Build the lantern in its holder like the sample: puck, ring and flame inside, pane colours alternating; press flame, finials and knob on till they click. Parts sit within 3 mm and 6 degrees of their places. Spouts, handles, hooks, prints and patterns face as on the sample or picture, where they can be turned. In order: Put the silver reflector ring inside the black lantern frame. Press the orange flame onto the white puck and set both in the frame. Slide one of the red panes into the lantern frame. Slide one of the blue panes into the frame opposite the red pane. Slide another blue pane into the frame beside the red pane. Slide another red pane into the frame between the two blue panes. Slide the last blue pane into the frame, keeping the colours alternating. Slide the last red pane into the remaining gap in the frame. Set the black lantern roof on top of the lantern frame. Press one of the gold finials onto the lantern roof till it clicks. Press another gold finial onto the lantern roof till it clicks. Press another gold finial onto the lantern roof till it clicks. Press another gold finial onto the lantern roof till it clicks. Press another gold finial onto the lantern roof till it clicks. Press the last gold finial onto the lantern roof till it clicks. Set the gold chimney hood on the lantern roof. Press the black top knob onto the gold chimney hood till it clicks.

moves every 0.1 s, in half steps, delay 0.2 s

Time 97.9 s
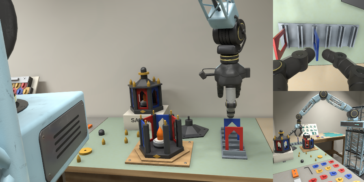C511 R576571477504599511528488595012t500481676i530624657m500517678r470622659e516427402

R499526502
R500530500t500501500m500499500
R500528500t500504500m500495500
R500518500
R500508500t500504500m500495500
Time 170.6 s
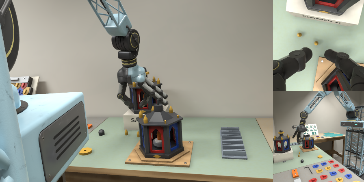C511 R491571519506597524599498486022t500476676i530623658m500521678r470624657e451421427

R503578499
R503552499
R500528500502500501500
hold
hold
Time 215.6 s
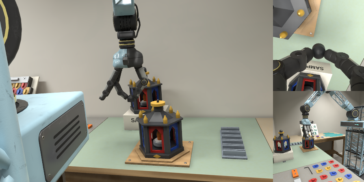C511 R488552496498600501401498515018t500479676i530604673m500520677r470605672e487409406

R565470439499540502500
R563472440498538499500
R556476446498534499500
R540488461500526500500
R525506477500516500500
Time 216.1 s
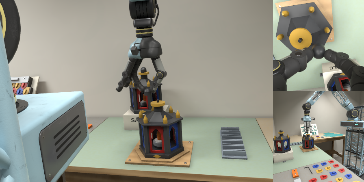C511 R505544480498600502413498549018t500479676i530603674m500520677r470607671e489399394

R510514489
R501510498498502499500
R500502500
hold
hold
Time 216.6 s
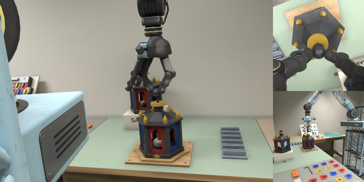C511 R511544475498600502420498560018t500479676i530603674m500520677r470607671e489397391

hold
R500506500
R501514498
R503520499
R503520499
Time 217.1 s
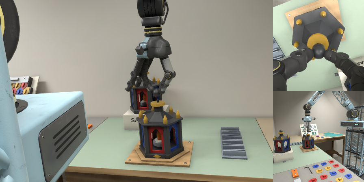C511 R511545475499600501420498560018t500479676i530603674m500520677r470607671e489397391

R500518500
R500516500
hold
hold
hold
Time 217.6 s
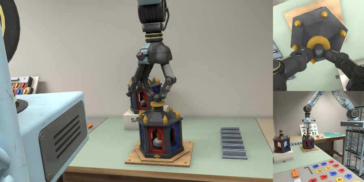C511 R511549475499600501420498560018t500479676i530603674m500520677r470607671e491399393

hold
R500500500
R500504500t500515494i500507496m500478491r500502498
R498510499t500522490m500467484
R500516500t500523490i500505497r500502499
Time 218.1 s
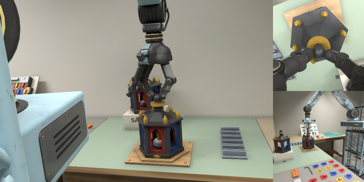C511 R511550475499600501420498560018t500479676i530603674m500520677r470607671e491399393

R500522500m500467484r500503498
R498530499
R498536499i500499501
R498536499
hold
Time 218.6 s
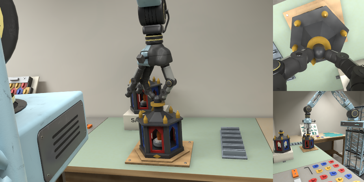C511 R511551475499600502420498560017t500480675i530608670m500520677r470605672e491400394

R498530499
R498520499
R498512499
R498502499
R498500499
R498500499
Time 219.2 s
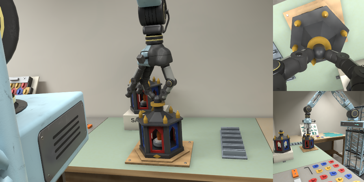C511 R511551475499600502420498560017t500480674i530608670m500520676r470605672e491400394

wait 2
Rt500517493i500499500m500474489r500502498
R498500499t500512496m500481493
R498498499t500509497i500498501m500486495
R498494499t500507498i500495503m500489497
R500492500t500505499i500494503m500492498
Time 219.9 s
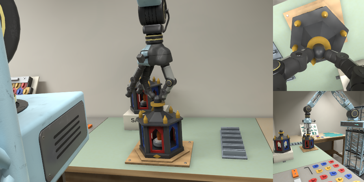C511 R511551475499600501420498560017t500479675i530606671m500520677r470603674e491400394

R500492500t500504499i500496502m500493498r500507496
R500492500i500499500m500495499r500508495
Rt500503499m500496499r500509494
Rt500503499i500503498r500508494
Ri500506497m500498499r500508494
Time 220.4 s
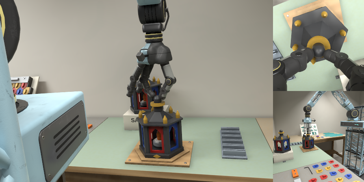C511 R511549475499600501420498560017t500479676i530601674m500519677r470605673e491399393

Ri500507496r500509494
Rt500501500i500502499m500499500r500504497
Rt500499500i500496502m500499500r500498501
Ri500495503m500501500
Rt500499500
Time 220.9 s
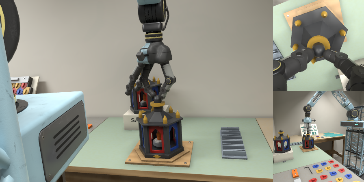C511 R511549475499600501420498560016t500480675i530607670m500519677r470610669e490399393

Rt500499500m500501500
Rt500498500m500502500
Rt500494500i500501499m500505500r500506496
Rt500492500i500511493m500507500r500512492
Ri500515490r500517488
Ri500516489r500514490
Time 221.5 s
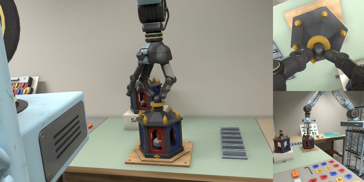C511 R511549475499600501420498560021t500477676i530602673m500522678r470602674e490399393

Ri500512491r500508494
Ri500508493r500511491
R500494500
R500484500
R499470497t500496500i500502499m500504500r500504496
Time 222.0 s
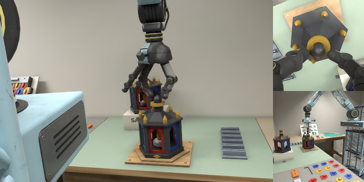C511 R511549475499600501420498560033t500471676i530622659m500527678r470616665e491399393

R498456495t500493500m500507500
R491442484r500502498
R480428467r500504496
R470426453
R466434447
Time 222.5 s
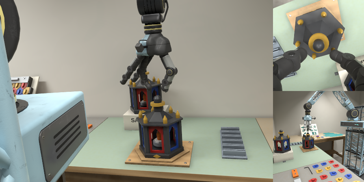C511 R511541474499600502420498560044t500465676i530625657m500533678r470621660e488395389

R474452456r500503497
R482470468
R492484482
hold
R498498499
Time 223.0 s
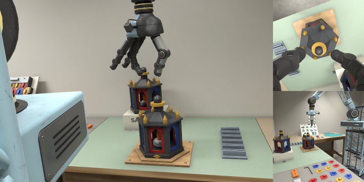C511 R504526463499600502420498560047t500464676i530625657m500534678r470621660e480384375

Rr500503497
hold
hold
Rr500503497
hold
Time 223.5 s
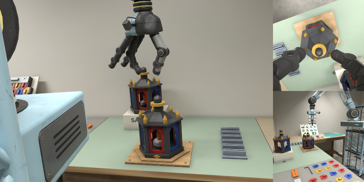C511 R503525462499600501420498560047t500464676i530625657m500534678r470620661e479383374

R500500500
Rr500503497
hold
Rr500503497
R500500500r500507494
hold
Rr500507493
Rr500503497
Rr500502498
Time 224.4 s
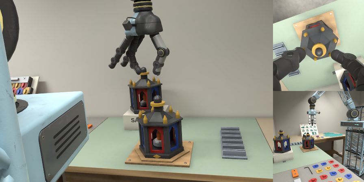C511 R503525462499600501420498560047t500464676i530625657m500534678r470623658e479383374

Rr500503498
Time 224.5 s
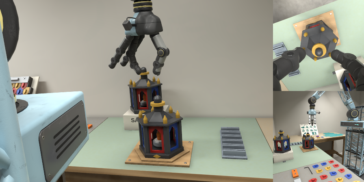C511 R503525462499600501420498560047t500464676i530625657m500534678r470623659e479383374

Rr500504496
Rr500502498
done
